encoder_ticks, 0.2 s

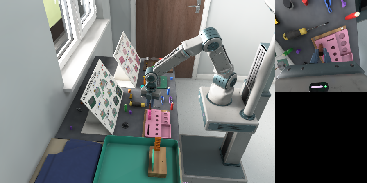R joints -44 31 -33 110 23 46 104, 512 144 91, 0 0 -100, -96 27 0, 16. Torso joints 470. Base. Camera 492 1189 1005, 7 -79 -61, -100 -9 0
1551,2396,1671,3297,2308,2572,3229,16,470,0,0,2048

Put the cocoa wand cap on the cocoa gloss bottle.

1489,2420,1587,3300,2375,2586,3526,0,470,0,0,2048
